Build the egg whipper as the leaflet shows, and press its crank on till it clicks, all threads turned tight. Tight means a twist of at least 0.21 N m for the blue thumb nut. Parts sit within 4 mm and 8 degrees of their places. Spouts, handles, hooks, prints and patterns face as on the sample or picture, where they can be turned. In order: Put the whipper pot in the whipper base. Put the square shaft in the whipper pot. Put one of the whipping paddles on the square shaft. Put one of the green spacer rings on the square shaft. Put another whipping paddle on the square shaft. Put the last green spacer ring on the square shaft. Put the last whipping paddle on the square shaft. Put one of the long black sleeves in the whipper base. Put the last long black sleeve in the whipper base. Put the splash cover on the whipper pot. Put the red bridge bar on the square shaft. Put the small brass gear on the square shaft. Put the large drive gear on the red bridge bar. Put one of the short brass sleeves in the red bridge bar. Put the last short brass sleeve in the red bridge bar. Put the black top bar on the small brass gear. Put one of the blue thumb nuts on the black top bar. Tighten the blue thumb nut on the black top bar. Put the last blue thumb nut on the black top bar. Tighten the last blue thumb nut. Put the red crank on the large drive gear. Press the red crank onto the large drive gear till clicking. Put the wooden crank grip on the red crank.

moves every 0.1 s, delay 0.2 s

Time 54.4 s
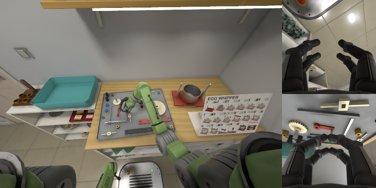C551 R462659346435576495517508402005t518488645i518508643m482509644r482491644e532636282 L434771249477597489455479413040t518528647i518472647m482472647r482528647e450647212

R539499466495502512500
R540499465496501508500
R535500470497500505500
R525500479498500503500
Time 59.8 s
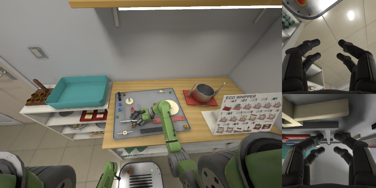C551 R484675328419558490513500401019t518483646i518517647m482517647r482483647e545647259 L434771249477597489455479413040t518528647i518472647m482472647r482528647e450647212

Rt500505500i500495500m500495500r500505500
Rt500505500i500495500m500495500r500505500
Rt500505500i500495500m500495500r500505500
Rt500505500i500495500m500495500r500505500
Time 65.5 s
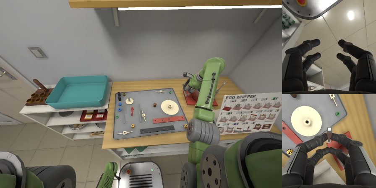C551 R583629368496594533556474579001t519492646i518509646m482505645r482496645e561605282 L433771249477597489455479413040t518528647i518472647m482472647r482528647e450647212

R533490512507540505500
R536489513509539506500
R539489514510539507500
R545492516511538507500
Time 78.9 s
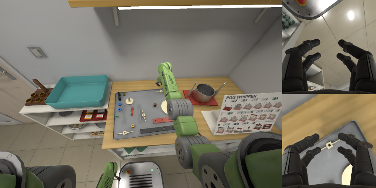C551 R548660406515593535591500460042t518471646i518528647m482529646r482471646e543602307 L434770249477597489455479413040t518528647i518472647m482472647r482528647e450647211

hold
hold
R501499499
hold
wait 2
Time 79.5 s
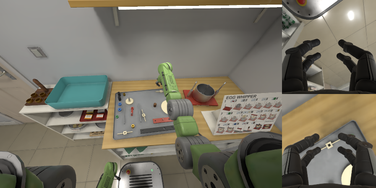C551 R548660406515593535592500460042t518471646i518528647m482529646r482471646e543602307 L434770249477597489455479413040t518528647i518472647m482472647r482528647e450647211

R500505499
R500511499499500500500
R500517499
R500520500
R500525499
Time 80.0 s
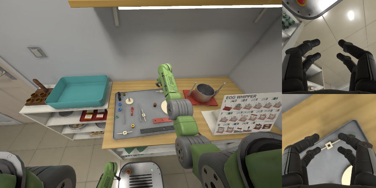C551 R548664406515593534592500460042t518471646i518528647m482529646r482471646e543603308 L434770249477597489455479413040t518528647i518472647m482472647r482528647e450647211

R500526499
R500522498
R500514499
R500506499
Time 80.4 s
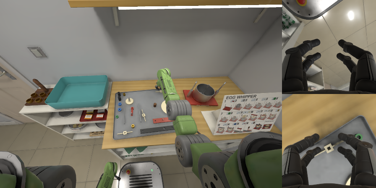C551 R548674406515593534591500460042t518471646i518528647m482529646r482471646e543606309 L434770249477597489455479413040t518528647i518472647m482472647r482528647e450647211

hold
hold
Rt500502500i500497500m500498500r500502500
Rt500508500i500491500m500492500r500508500
Rt500511500i500489500m500488500r500512500
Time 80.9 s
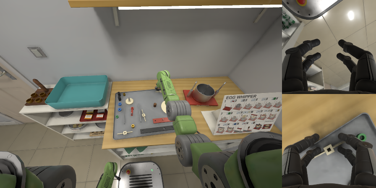C551 R548676407515593534592500460042t518471646i518528647m482529646r482471646e543607309 L434770249477597489455479413040t518528647i518472647m482472647r482528647e450647211

Rt500501500i500496499m500497500r500503500
Rt500505499i500491497m500491498r500508498
Rt500507498i500489496m500490497r500510497
hold
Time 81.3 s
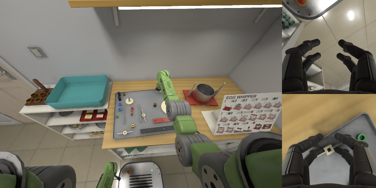C551 R548676406515593534592500460026t518478646i518520646m482521647r482479646e543607309 L434770249477597489455479413040t518528647i518472647m482472647r482528647e450647211

hold
Ri500498500
hold
Rm500491497
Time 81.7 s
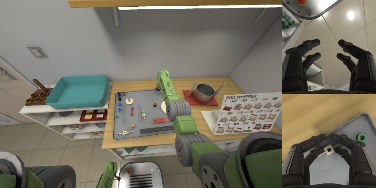C551 R548676406515593534592500460007t518486644i518510644m482520646r482481646e543607309 L434770249477597489455479413040t518528647i518472647m482472647r482528647e450647211

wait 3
R500498499
R500493499
R500485499
R500473499
R500470499
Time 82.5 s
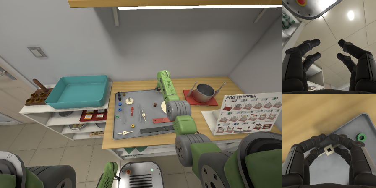C551 R548674406515593534592500460007t518486644i518510644m482519646r482481646e543606308 L434770249477597489455479413040t518528647i518472647m482472647r482528647e450647211

R500497499
R500526499
R500514499
R500481500
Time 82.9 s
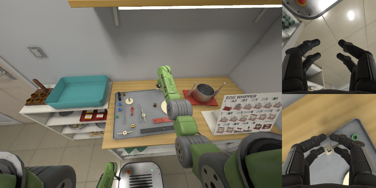C551 R548670407515593534592500460007t518486644i518510644m482519646r482481646e543606309 L434770249477597489455479413040t518528647i518472647m482472647r482528647e450647211

R500469499
R500478497
R500488498
hold
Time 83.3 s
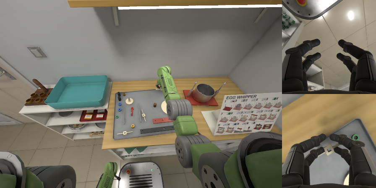C551 R548665406515593534592500460007t518486644i518510644m482519646r482481646e543603308 L434770249477597489455479413040t518528647i518472647m482472647r482528647e450647211

hold
hold
hold
hold
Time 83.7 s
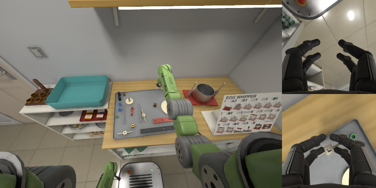C551 R548663406515593534592500460007t518486644i518510644m482519646r482481646e543603308 L434770249477597489455479413040t518528647i518472647m482472647r482528647e450647211

R502490499
R506479500500501500500e502494502
R516468502500503500500e506488505
R526464504500505501500e511482508
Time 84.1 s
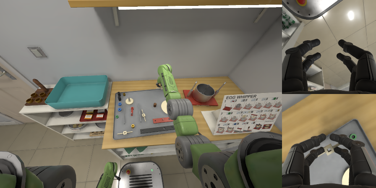C551 R548661407515593534591500460007t518486644i518510644m482519646r482481646e544602308 L434770249477597489455479413040t518528647i518472647m482472647r482528647e450647211

R536464505500506501500e515480510
R543469505499507500500
R547474504499509500500
R548476503499510500500e521486513 Le500500501
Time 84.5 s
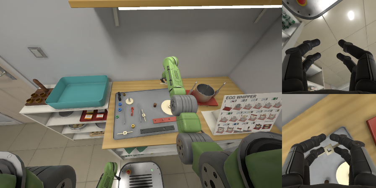C551 R560648409517593533588501453007t518486644i518509644m482519646r482481646e550594312 L434771249477597489455479413040t518528647i518472647m482472647r482528647e450647211

R549479500500512500500e521489511
R550480497500513500500e521486509
R550482493500514500500
R549482490500515500500
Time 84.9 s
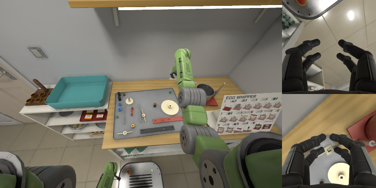C551 R581639410521593529580500440007t518486644i518509644m482519646r482481646e558588316 L433771249477597489455479413040t518528647i518472647m482472647r482528647e450647211

R548482485500515499500e520493501
R547481481500513499500e520498498
R545483477500512499500e519499494
R544483475501510499500e519497491
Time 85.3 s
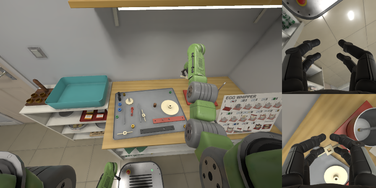C551 R601631405527593524566500425007t518486644i518509644m482519646r482481646e567584316 L433770249477597489455479413040t518528647i518472647m482472647r482528647e450647211

R543486471501508499500e518500488
R541488469500507499500e518502487
R537493470500505499500
R531498474500504499500
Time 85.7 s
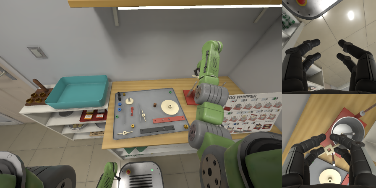C551 R620625395530593521555501417007t518486644i518509644m482519646r482481646e574585311 L433770249477597489455479413040t518528647i518472647m482472647r482528647e449647211

R521505482
R511508490500501500500
R504506496500501500500
hold
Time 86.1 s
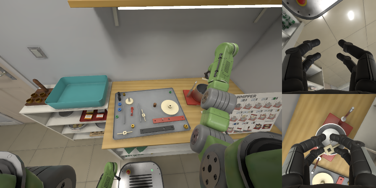C551 R632626386532593519551500414007t518486644i518509644m482519646r482481646e578587307 L433770249477597489455479413040t518528647i518472647m482472647r482528647e449647211

hold
R498498498
hold
hold
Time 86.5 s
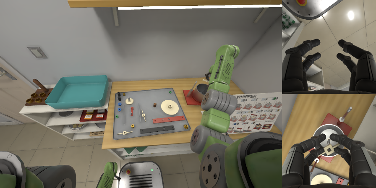C551 R633627385532593519551500414007t518486644i518509644m482519646r482481646e579588306 L433770249477597489455479413040t518528647i518472647m482472647r482528647e449647211

hold
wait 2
R498499499
hold
hold
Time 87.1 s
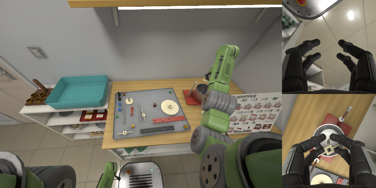C551 R632627385532593519551500414007t518486644i518509644m482519646r482481646e579588306 L433770249477597489455479413040t518528647i518472647m482472647r482528647e449647211

hold
R503501502
R506503505
R506505504
R503507502500500500500
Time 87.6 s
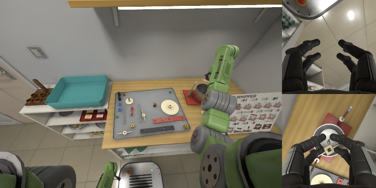C551 R633627386532593519550500414007t518486644i518509644m482519646r482481646e580587308 L433770249477597489455479413040t518528647i518472647m482472647r482528647e449647211

R501509500
R500508500
R500505499500500500500
hold
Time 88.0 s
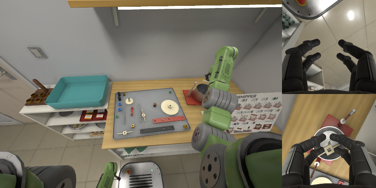C551 R635631387532593519550500414007t518486644i518509644m482519646r482481646e580588308 L433770249477597489455479413040t518528647i518472647m482472647r482528647e449647211

hold
hold
R499501499
R499503499
R499506498
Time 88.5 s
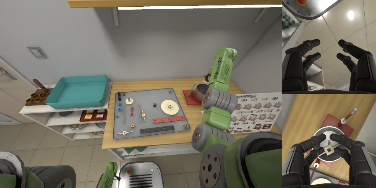C551 R635632388532593519550500414007t518486644i518509644m482519646r482481646e580588308 L433770249477597489455479413040t518528647i518472647m482472647r482528647e449647211

R499506498
R499500498
R499494499
hold
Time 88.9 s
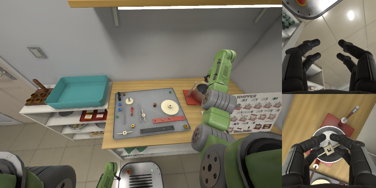C551 R635635387531593519550500414007t518486644i518509644m482519646r482481646e580589308 L433770249477597489455479413040t518528647i518472647m482472647r482528647e449647211

R498499499
R498503499
R499505499
R499504499
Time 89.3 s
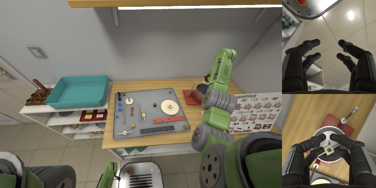C551 R635634388532593519550500414007t518486644i518509644m482519646r482481646e580589308 L433770249477597489455479413040t518528647i518472647m482472647r482528647e449647211

hold
hold
hold
hold
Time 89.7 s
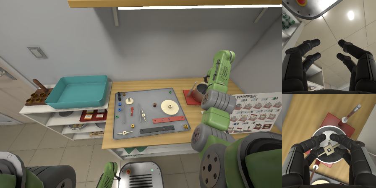C551 R635635388531593519550500414007t518486644i518509644m482519646r482481646e580590308 L433770249477597489455479413040t518528647i518472647m482472647r482528647e449647211

R499507499500499500500
R498517500500497500500
R497526501499495500500
R496528502500493500500
R496528501500490501500
